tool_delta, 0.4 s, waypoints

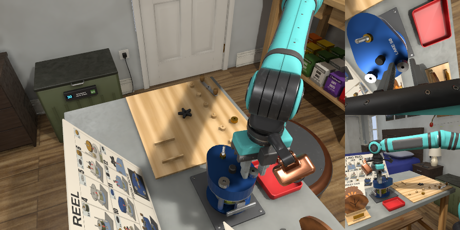R 167 518 377, 0 100 0, 98 0 18, 32. Camera 1510, -3 66 75, 100 4 0

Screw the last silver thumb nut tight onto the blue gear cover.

R500500500499500379500
